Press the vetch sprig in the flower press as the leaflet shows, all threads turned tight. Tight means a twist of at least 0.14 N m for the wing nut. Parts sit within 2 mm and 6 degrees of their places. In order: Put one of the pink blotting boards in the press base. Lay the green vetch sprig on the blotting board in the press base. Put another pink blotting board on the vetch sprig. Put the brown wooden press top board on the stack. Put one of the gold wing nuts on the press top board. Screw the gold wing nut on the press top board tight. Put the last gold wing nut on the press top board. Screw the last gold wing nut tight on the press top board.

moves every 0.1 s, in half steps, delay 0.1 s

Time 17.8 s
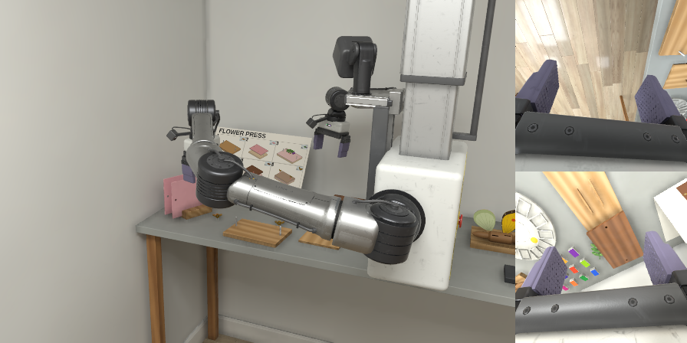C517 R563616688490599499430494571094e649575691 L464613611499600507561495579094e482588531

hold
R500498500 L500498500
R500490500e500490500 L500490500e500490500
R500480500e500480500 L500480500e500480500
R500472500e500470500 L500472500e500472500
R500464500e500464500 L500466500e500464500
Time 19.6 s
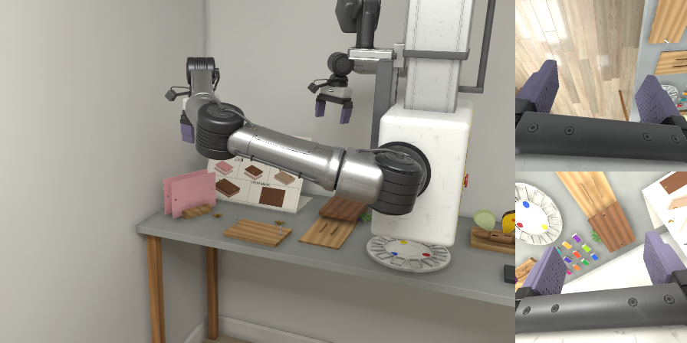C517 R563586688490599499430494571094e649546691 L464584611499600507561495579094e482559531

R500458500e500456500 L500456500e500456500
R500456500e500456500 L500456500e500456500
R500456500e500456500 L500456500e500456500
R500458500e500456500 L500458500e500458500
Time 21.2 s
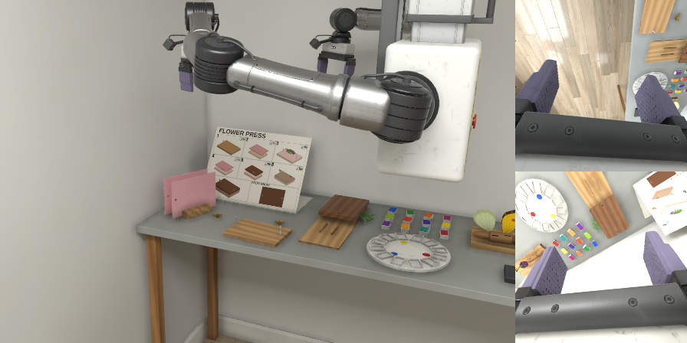C517 R563553688490599499430494571094e649512691 L464550611499600507561495579094e482525531

hold
hold
hold
B501500501
B508500505
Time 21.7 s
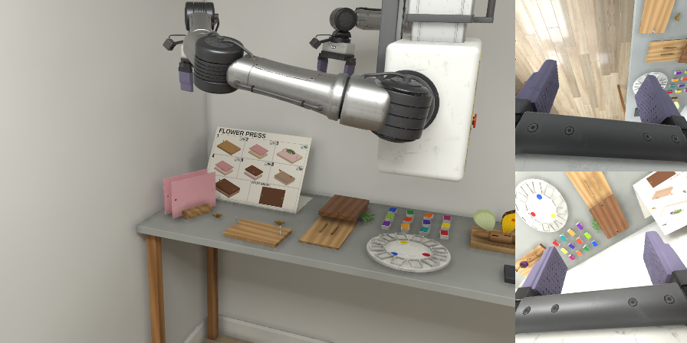C517 R563553688490599499430494571094e649512691 L464550611499600507561495579094e482525531

B520500512
B533500519
B544499526
B553498532
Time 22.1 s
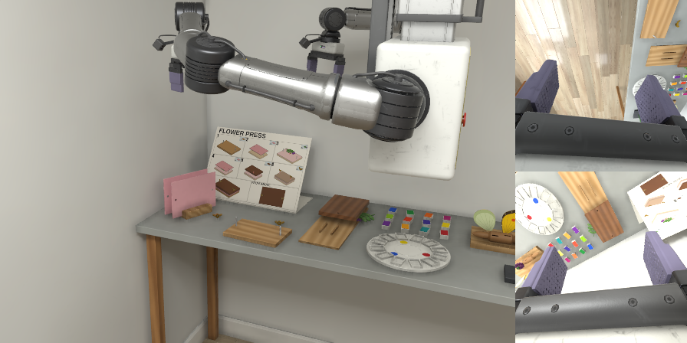C517 R552553689490599499428494569094e637512695 L455550609499600507558495581094e476525530

B559497536
B562495538
B562493537
B559492536
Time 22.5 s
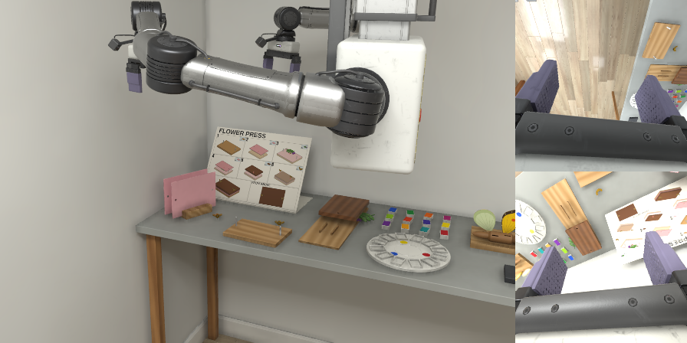C517 R514553694490600498421494561094e599511708 L427550604498600507550495587094e456525527

B552491532
B543491527
B533493520
B521496513
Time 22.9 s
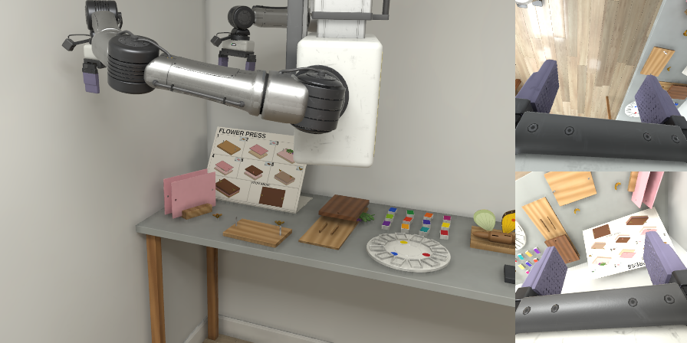C517 R480552697491600497415494553094e563511719 L401550599497600507541495591094e438525525

hold
hold
hold
hold
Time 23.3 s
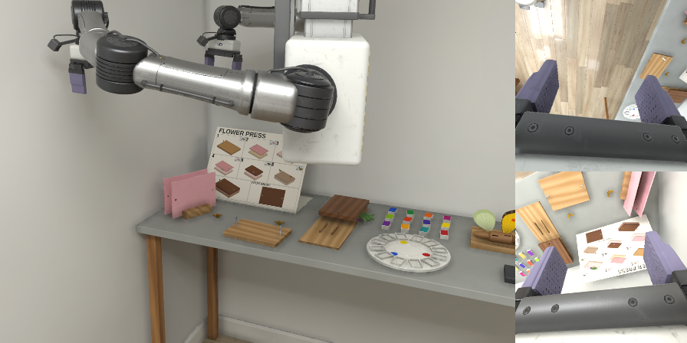C517 R472553697491600496414494551094e555511722 L396550597497600507539495592094e434525524

hold
hold
R494516508496502503460
R485536517493504506460
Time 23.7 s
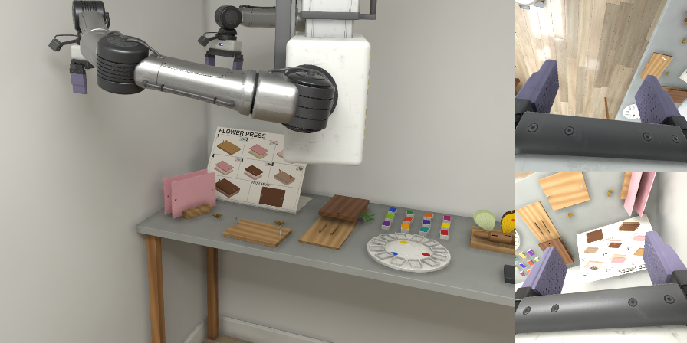C517 R472553696491599496414494551094e555512721 L396550597497600507539495592094e434525524

R476560528488506508460
R470578537484506510500
R464592545483508512460
R459600549481510513460
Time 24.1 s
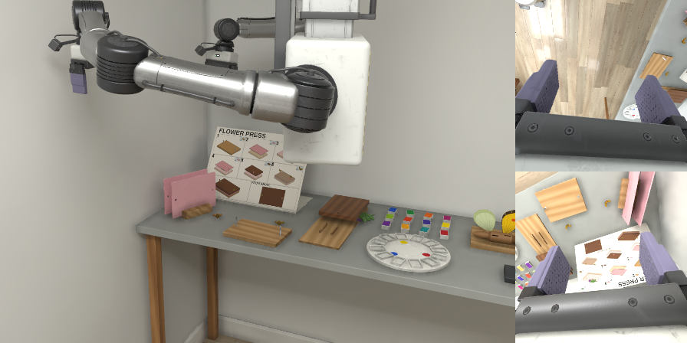C517 R468562701486599490416494554084e555519724 L396550597497600507539495592094e434525524

R458604553480510515460
R458604553480510515462
R458606553480510515500
R458606551480510515500
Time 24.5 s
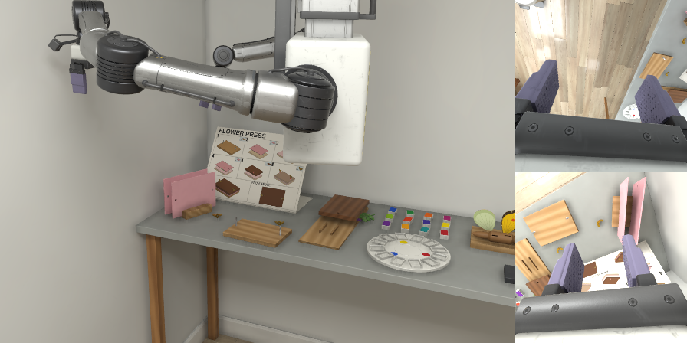C517 R458587714474593475421494561044e551529726 L396550597497600507539495592094e434525524

R458604553480510515500
R458604553480510515500
R458604553480510515500
R458604551481510513500
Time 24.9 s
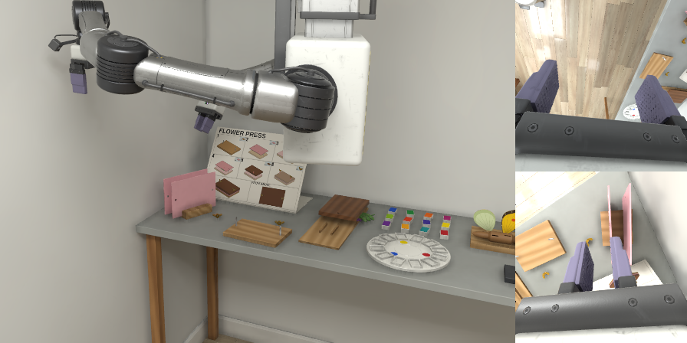C517 R449610725462585463426496567024e543546728 L396550597497600507539495592094e434525524

R457602540483510512500
R458598524487508509500
R464586507492504507500
R471568495496502505500
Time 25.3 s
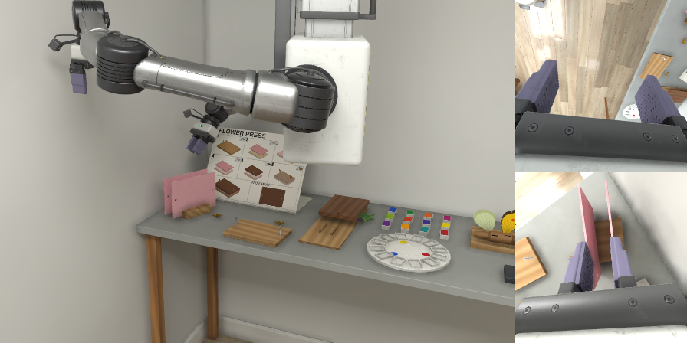C517 R440632733453576455431500572024e533568724 L396550597497600507539495592094e434525524

R482548492
R488532492
R493514497
R496504498
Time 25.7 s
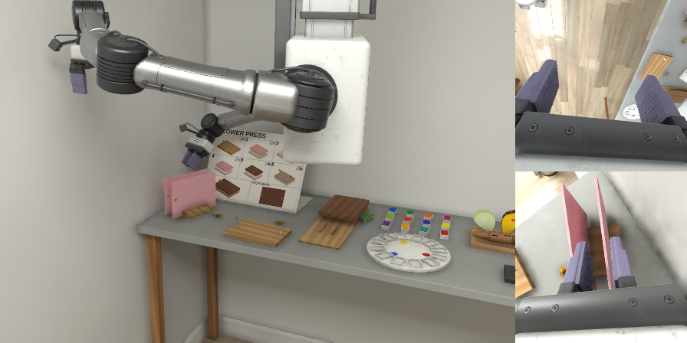C517 R436643732451574454431500573024e526578719 L396550597497600507539495592094e434525524

hold
hold
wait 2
R502498501
hold
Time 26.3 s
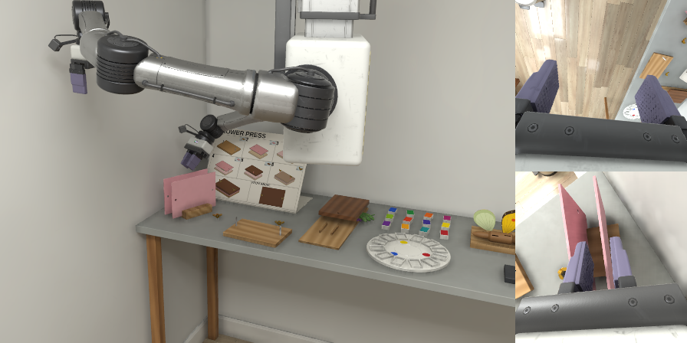C517 R436644732451574454431500573024e526579719 L396550597497600507539495592094e434525524

hold
hold
R496504498
R492510494
R487516490
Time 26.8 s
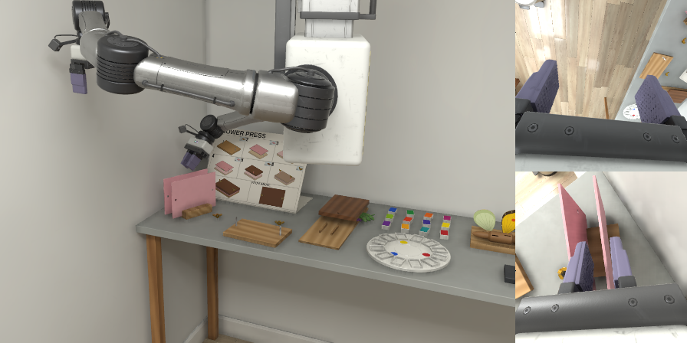C517 R435644732451574454431500573024e526579719 L396550597497600507539495592094e434525524

R484520486500502500500
R483524485
R483526483
R484522486
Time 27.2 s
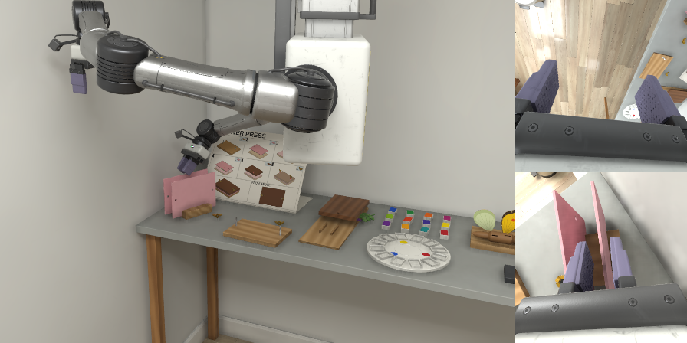C517 R432649729451574454432500573024e523582717 L396550597497600507539495592094e434525524

R487516490
R492512494
R495508496
R497504496
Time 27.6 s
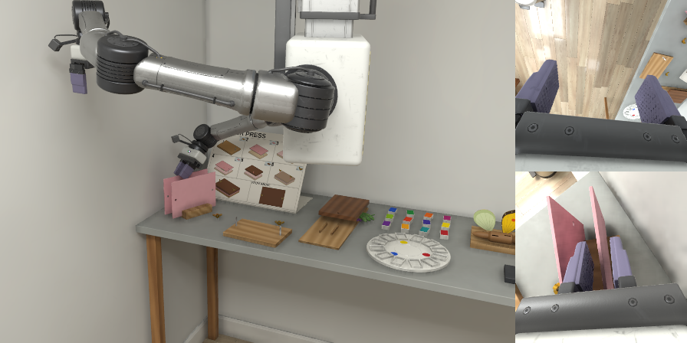C517 R430652727451574455432500573024e520585715 L396550597497600507539495592094e434525524

hold
hold
R502500501500500500476
hold
R500500500
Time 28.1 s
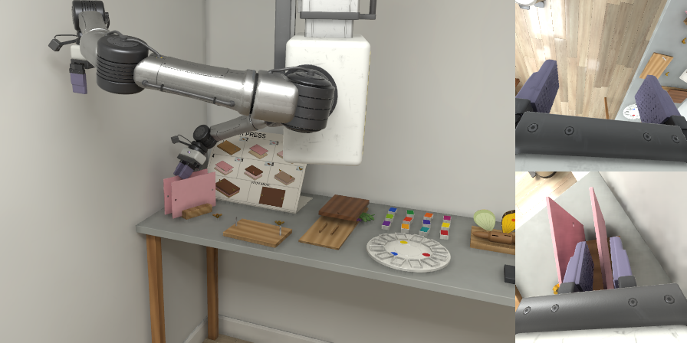C517 R429653726451574455432500573024e519585714 L396550597497600507539495592094e434525524

hold
hold
hold
hold
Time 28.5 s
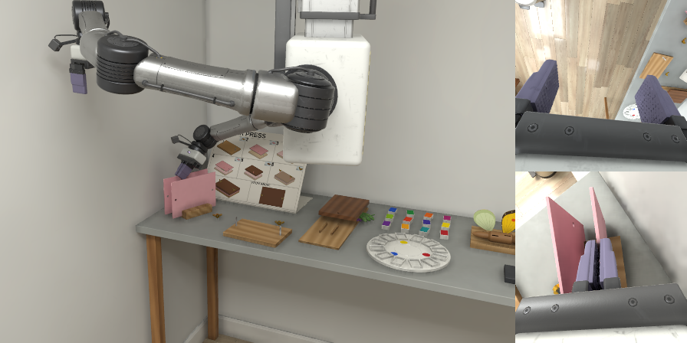C517 R429653726451574455432500573003e519585714 L396550597497600507539495592094e434525524

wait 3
R500480500
R500458500
R505432503506494501500
R511416501515488505500
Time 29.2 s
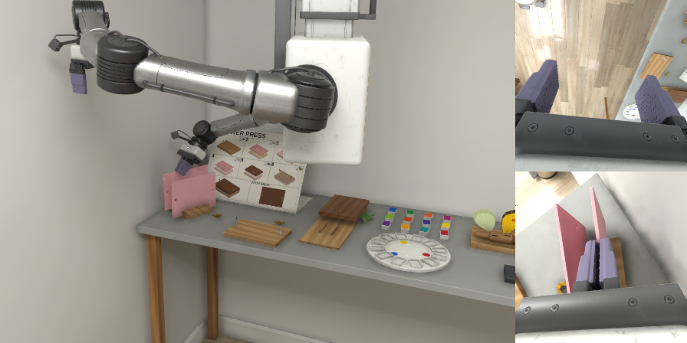C517 R429648726451574455432500573003e521583716 L396550597497600507539495592094e434525524

R519418498527478513500
R524432496538470518500
R527444495544464518500
R529452496546462519500
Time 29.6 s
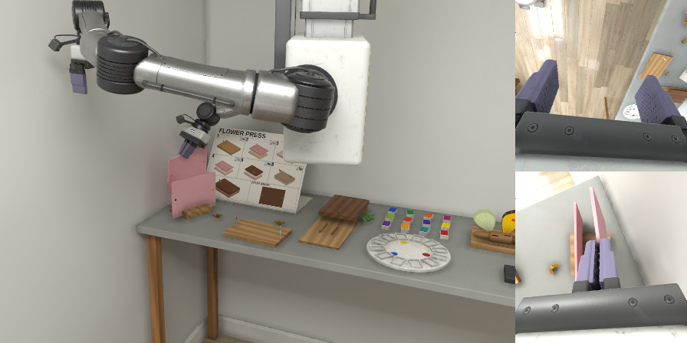C517 R434630726451579465421476557003e531570723 L396550597497600507539495592094e434525524

R529460496548462520500
R529466494548462520500
R529474494547462517500
R529480494548462516500
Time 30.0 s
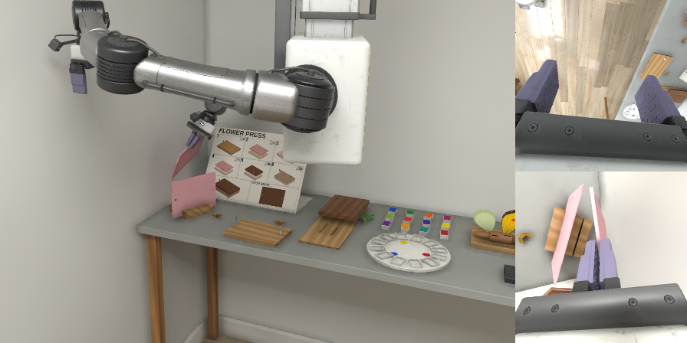C517 R440622724447582480416450519003e540556727 L396550597497600507539495592094e434525524

R530484492548462516500
R530486492547462517500
R531490490548462516500
R531494490549464514500
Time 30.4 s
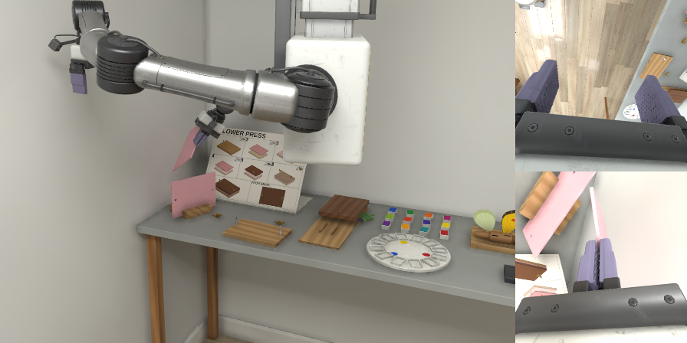C517 R447618723440580493424441474003e545544728 L396550597497600507539495592094e434525524

R528496491542466513500
R526498492539468511500
R526500492540470510500
R524502491537472511500
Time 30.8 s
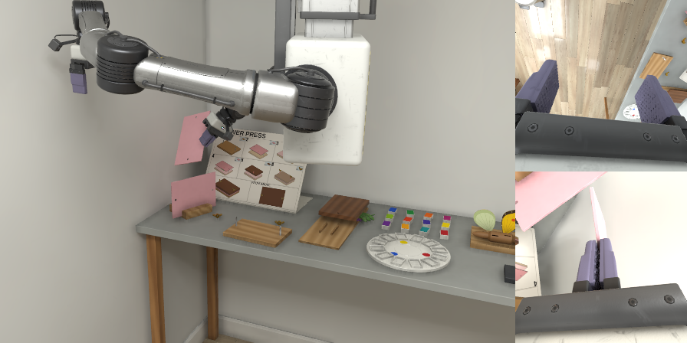C517 R453618721434575502440449439003e548535727 L396550597497600507539495592094e434525524

R524502491537472511500
R524504491540470510500
R527506490543468511500
R527508488545466512500
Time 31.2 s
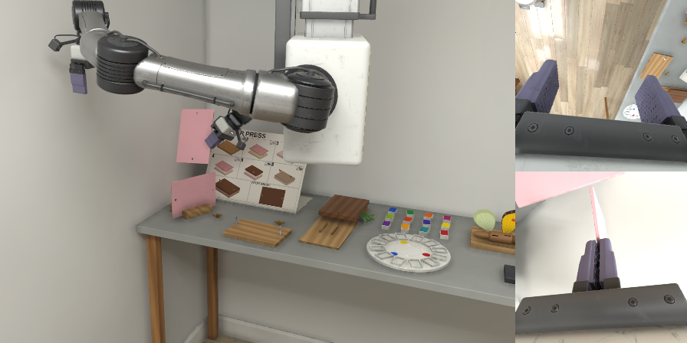C517 R458619719427568508459466415003e552534727 L396550597497600507539495592094e434525524

R531508486548464511500
R534510485550462512500
R534514485551462513500
R533516482551462513500
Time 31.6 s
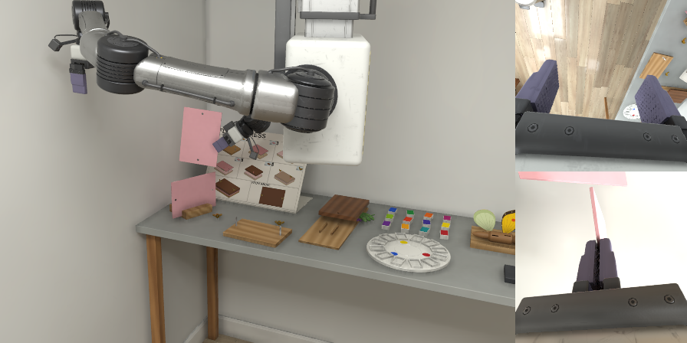C517 R465621715419558510487498401003e556534726 L396550597497600507539495592094e434525524

R533516480551462513500
R535520481551464515500
R538524480551464515500
R539526478553464514500
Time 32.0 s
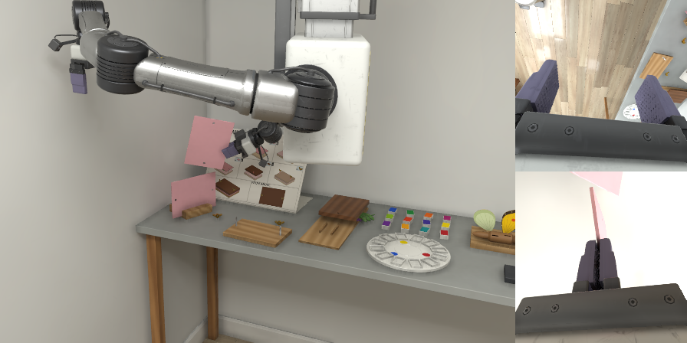C517 R473625711411546506512536407003e557536726 L396550597497600507539495592094e434525524

R539528478552464516500
R537532477551464515500
R540538477551464515500
R542542476551466517500
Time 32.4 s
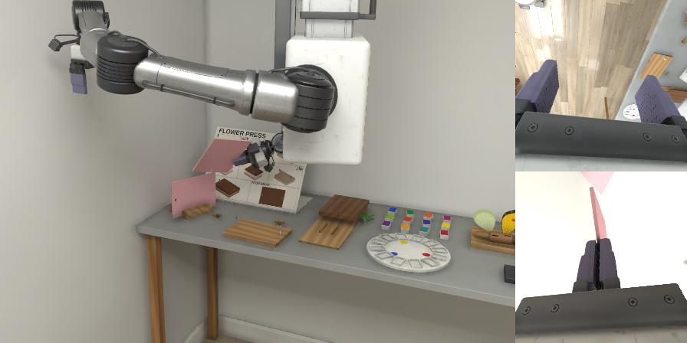C517 R480631707407536498527566430003e554540727 L396550597497600507539495592094e434525524

R543548474551466517500
R544552472551466517500
R544558472551466519500
R546564473551468519500
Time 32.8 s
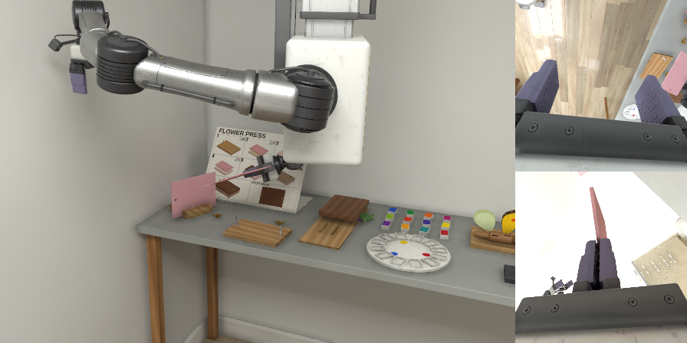C517 R491642701405526484529592475003e550550727 L396550597497600507539495592094e434525524

R544568472549468518500
R541572473545470517500
R532572478536476512500e477568483
R525566485527484508500e480562482
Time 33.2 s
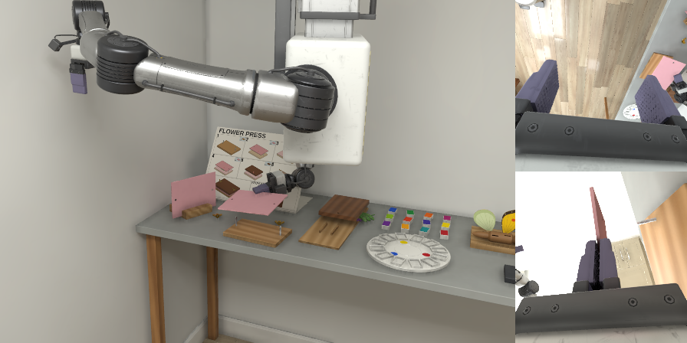C517 R501658695407521470517597514003e546566725 L396550597497600507539495592094e434525524

R512550492517490506500e485548484
R508534497
R501516498502500501500
hold
